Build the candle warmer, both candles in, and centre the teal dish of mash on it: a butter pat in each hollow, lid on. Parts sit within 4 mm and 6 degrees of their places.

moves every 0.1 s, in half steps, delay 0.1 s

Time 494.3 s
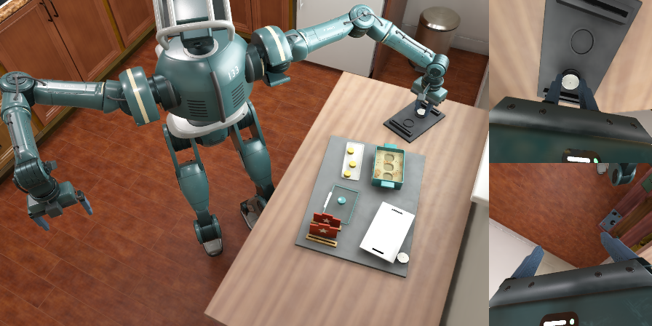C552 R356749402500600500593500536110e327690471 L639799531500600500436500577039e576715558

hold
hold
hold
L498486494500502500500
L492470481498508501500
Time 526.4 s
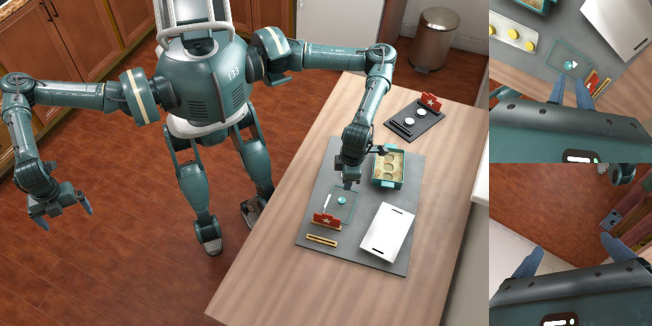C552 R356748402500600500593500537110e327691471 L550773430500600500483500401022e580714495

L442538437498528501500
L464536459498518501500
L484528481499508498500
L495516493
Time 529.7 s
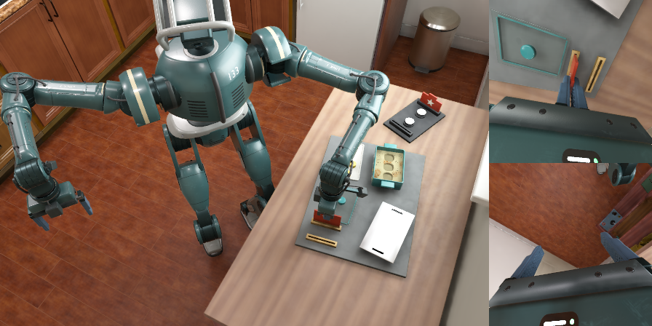C552 R356749402500600500593500536110e327691471 L540785420500600500468500405005e575719485

L550442560500464500500
L563454576500450500500e537478591
L569466584500440500500e531482602
L571474585501436502500e523488605
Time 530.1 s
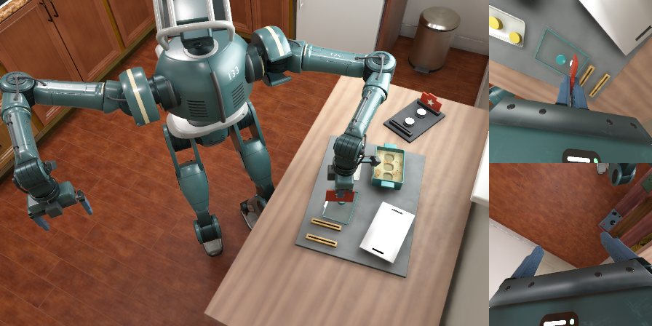C552 R356748402500600500593500536110e327690471 L553775435500600499502499400005e583714504

L569484584503436501500
L567486581502434499500
L564490578500434500500
L563492576500434500500
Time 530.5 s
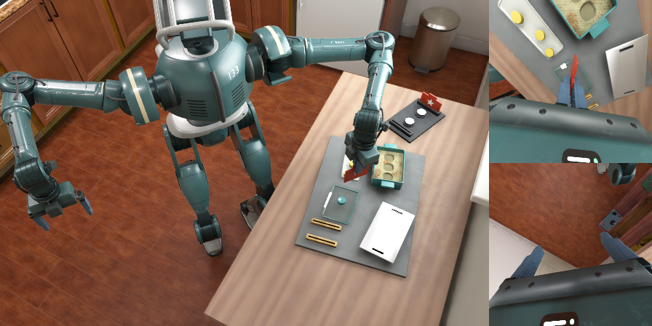C552 R356749402500600500593500536110e327690471 L566772450500600499544499410005e585714520

L561496575501434502500
L560498573501434502500
L560500573502434499500
L560500573502434499500
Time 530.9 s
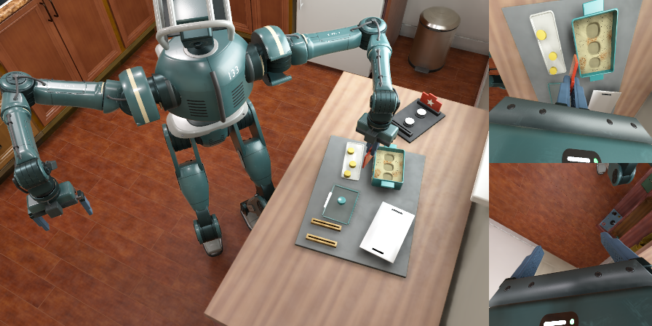C552 R356749402500600500593500536110e327690471 L579771466500600499582500442005e583714540

L562502574500436500500
L563504576500436500500
L563504576501434502500e473506556
Re498506501 L564504578501434502500e474510552
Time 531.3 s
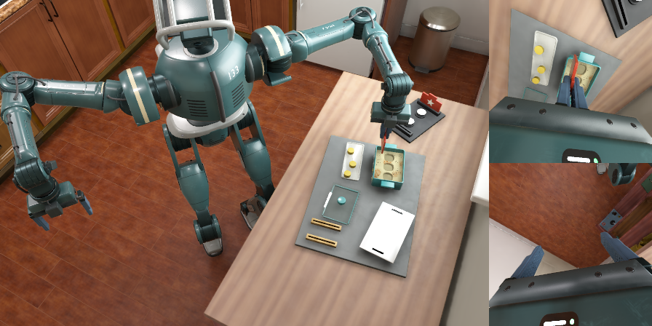C552 R356749402500600500593500537110e327690471 L592772483500600500599500488005e578714554

L568506582500434500500e472508548
L571510585502436499500e472504544
L573516589502440499500
L571520584500444500500
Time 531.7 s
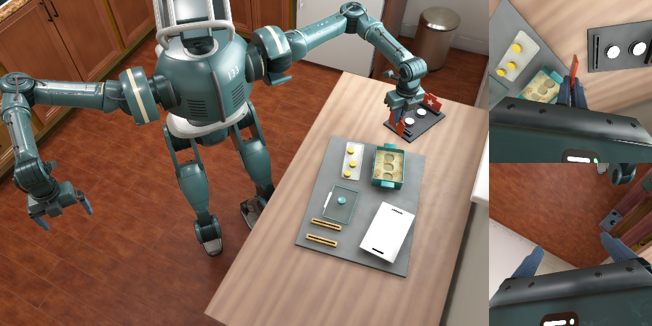C552 R356749402500600500593500536110e327691471 L607773501500600500593500536005e572716565

L556526570500456500500
L539530549500470500500
L521526526502486499500
L507518508
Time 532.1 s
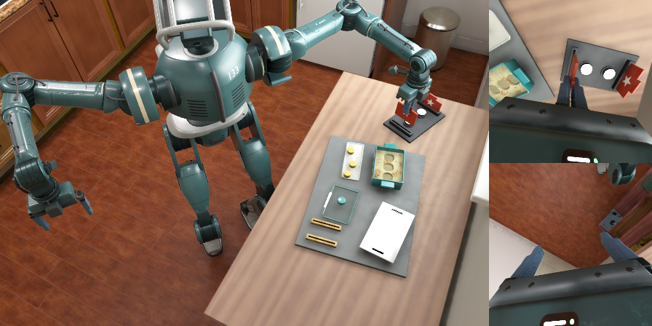C552 R356749402500600500593500536110e327691471 L618779514499600500579500562005e569716569

L500508500500500500500
hold
hold
L499498498
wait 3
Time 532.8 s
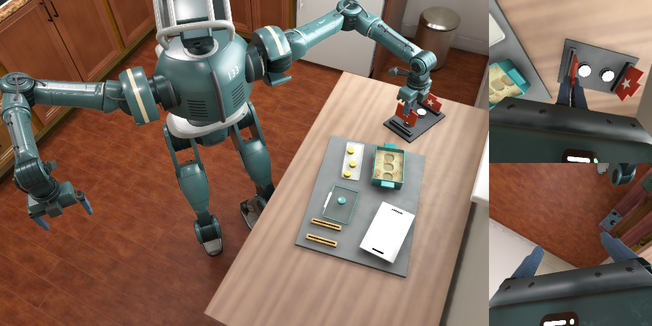C552 R356749402500600500593500536110e327691471 L619781514499600500579500562005e569716569

L497512497
L494526496500502500500
L495530498
L497524499
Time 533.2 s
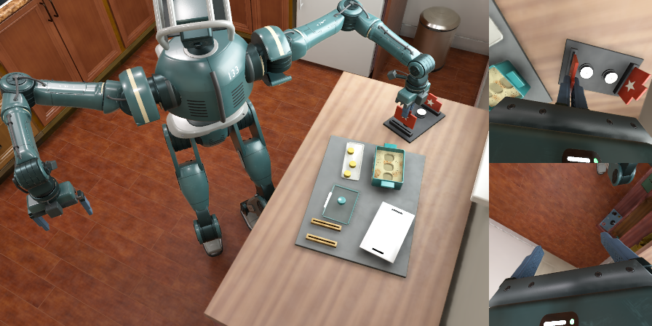C552 R356749402500600500593500536110e327691471 L618785514499600500579500561005e569716568

L500518500
L500512500
L500508500
L500504500
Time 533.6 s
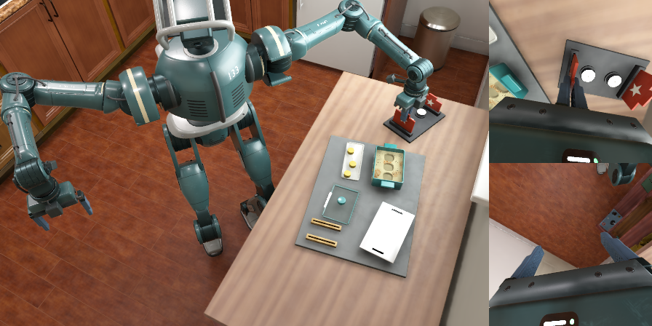C552 R356749402500600500593500536110e327691471 L618788514499600500579500561005e570715568

L497504499
hold
hold
L499500498
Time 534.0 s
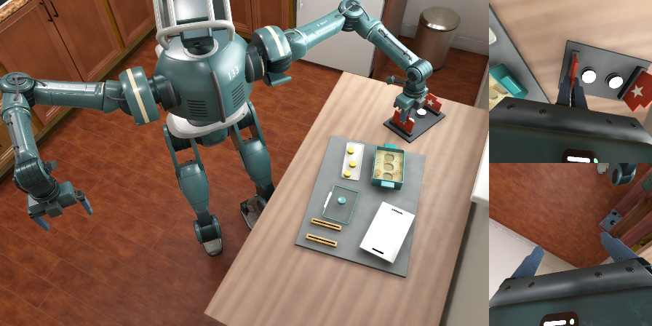C552 R356749402500600500593500536110e327691471 L617789514499600500579500561005e570715568

L499502498
L500506500
hold
hold
hold
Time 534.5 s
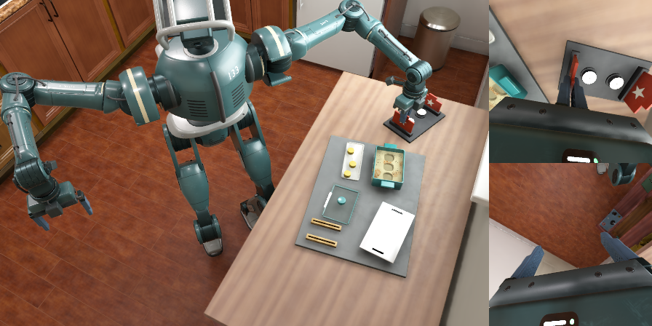C552 R356749402500600500593500536110e327691471 L617790514499600500579500561005e570715568

L502504499
L500510500
L500512500
L500510500e499510498
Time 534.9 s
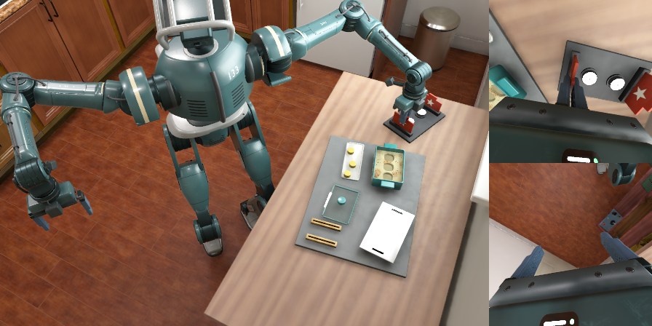C552 R356749402500600500593500536110e327691471 L617791514499600500579501561005e570715567

L500506500e500508500
hold
hold
L500500500
hold
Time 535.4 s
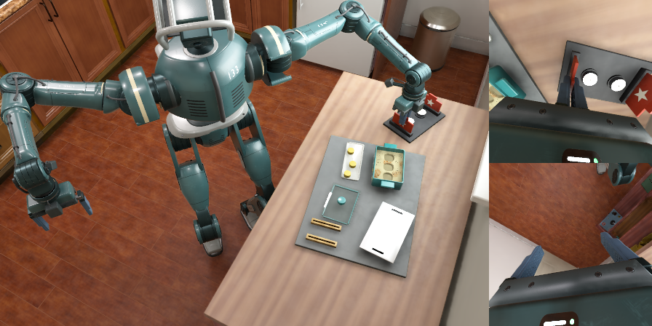C552 R356749402500600500593500536110e327691471 L617792514499600500579500561005e570716567

hold
hold
L500500500500500500517
hold
hold
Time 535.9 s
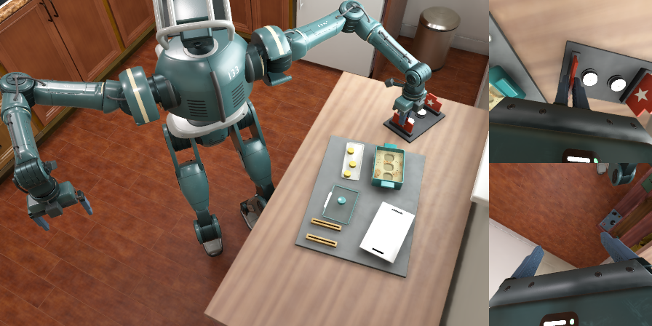C552 R356749402500600500593500536110e327691471 L617792514499600500579500561014e570716567

hold
hold
hold
hold
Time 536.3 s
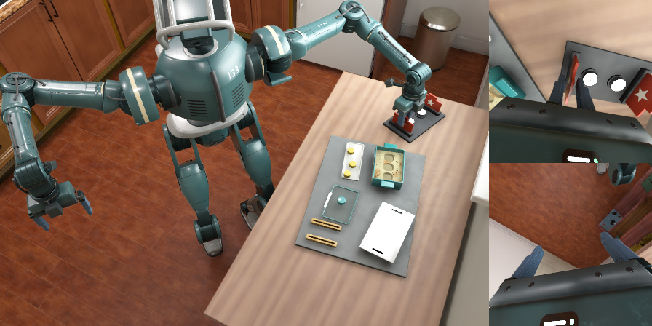C552 R356749402500600500593500536110e327691471 L617792514499600500579500561022e570716567

hold
L498480496500500500540
L497458486500502500540
L486446456500510500540
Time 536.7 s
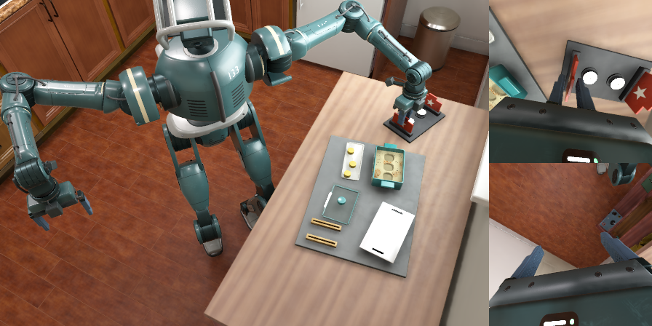C552 R356749402500600500593500536110e327691471 L617789513499600500579500561027e570716568

L475448422500520500540
L468456399500528500540
L464468390500534500540
L462478384499538498540
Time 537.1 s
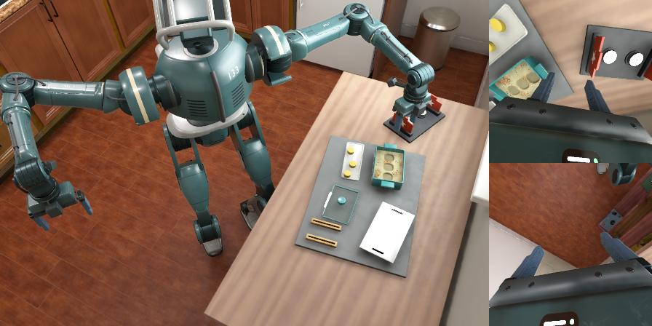C552 R356749402500600500593500536110e327691471 L612779496500600500588500547063e574716562

L461484382499540498540
L463488381500542500534
L463492381500542500500
L462496384500544500500
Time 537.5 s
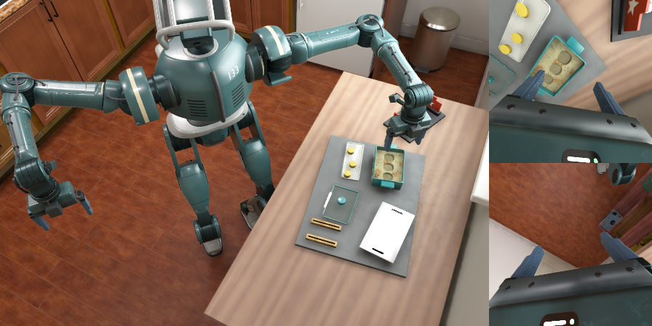C552 R356749402500600500593500536110e327691471 L603776470500600500598500519099e581715544

Re500500500 L461500382500544500500e514490395
L463504381499544498500
L463506381497544499500
L462514384498542501500
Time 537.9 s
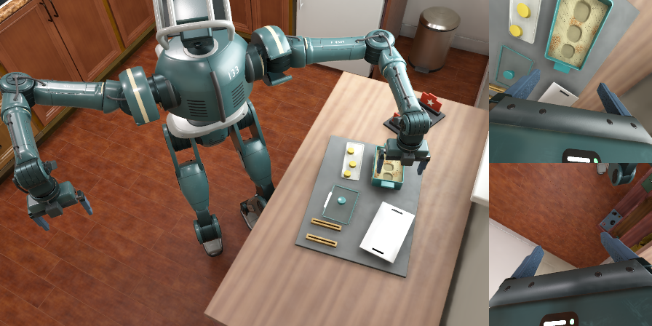C552 R356749402500600500593500536110e327691471 L594777442500600500598500481110e584713515

L463520383500540500500
L464528385499536498500
L464532390497532499500e462510390
L469538409497526499500
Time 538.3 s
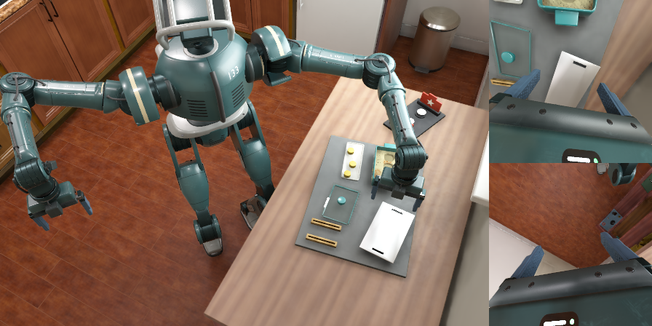C552 R356749402500600500593500536110e327691471 L587781420500600500591500458110e580715496

L479540433499518498500
L489534463499510498500
L499522487
L502512499
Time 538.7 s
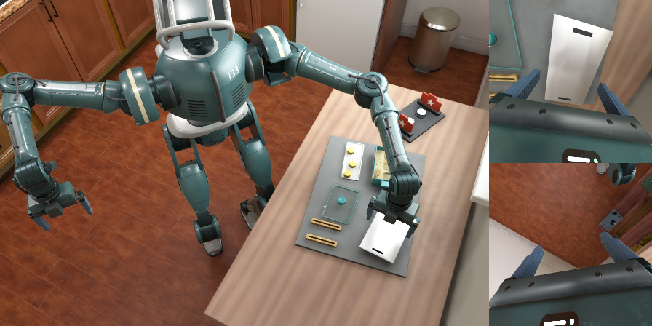C552 R356749402500600500593500536110e327691471 L583789408500600500585500447110e573719480

hold
hold
hold
hold
L503504501495500493500
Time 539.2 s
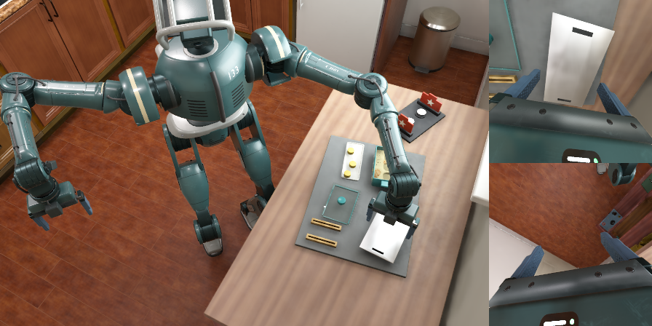C552 R356749402500600500593500536110e327691471 L583790408501600500585499447110e573720481

L505508502490500485500
L505512502489500483500
L503516501492500486500
L500524500494500491500
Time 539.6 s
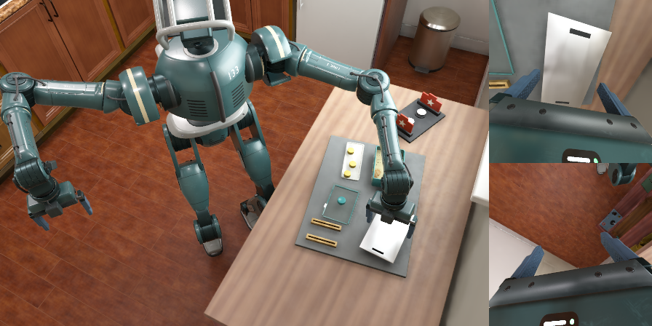C552 R356748402500600500593500536110e327691471 L584792408510599493584488448110e575719484

L500526500
L504518498
L507508495
L507506495504500505500
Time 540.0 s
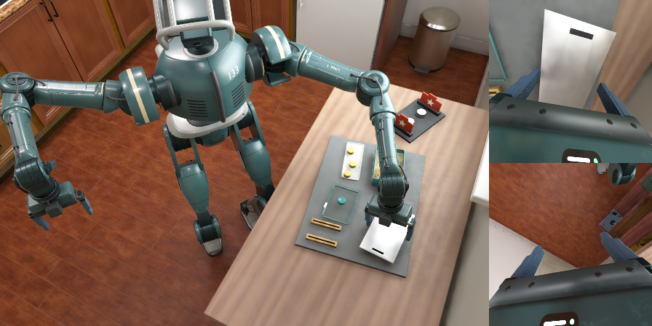C552 R356749402500600500593500536110e327691471 L584796408513599492584485448110e575721485

L505510496506500510500
L504512498507500512500
L502514499507500512500
L500514500507500512500
